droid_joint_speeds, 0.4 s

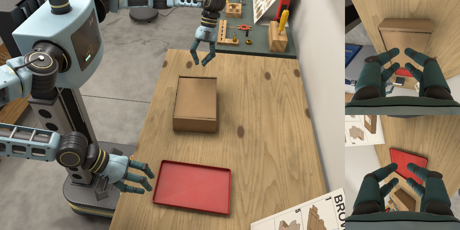R joints 64 121 -82 133 -103 22 22, 416 -428 982, 74 9 -67, -67 2 -74, 18, tips 19 -17 131, 19 17 131, -19 17 131, -19 -17 131. L joints 78 36 -64 84 -81 95 51, 511 112 1020, -12 -38 -92, 99 3 -14, 9, tips 18 11 132, 19 -14 131, -19 -14 131, -19 13 131. Torso joints 692. Base. Camera 575 -799 1675, -14 67 -73, 98 18 -2

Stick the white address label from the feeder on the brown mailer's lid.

[0.93, 0.34, -0.71, -0.61, 1.31, 0.35, -1.98, 0.84, 0.000, 0.000, 0.000, 0.000, 0.000, 0.000, 0.000, 0.000, 0.000, 0.000, 0.000, 0.000, 0.00, 0.00, 0.00, 0.00, 0.00, 0.00, 0.00, 0.95, 0.000, 0.001, -0.003, 0.000, 0.000, 0.000, 0.000, 0.002, 0.000, 0.000, 0.002, 0.000, 0.001, 0.000, 0.000, 0.000]
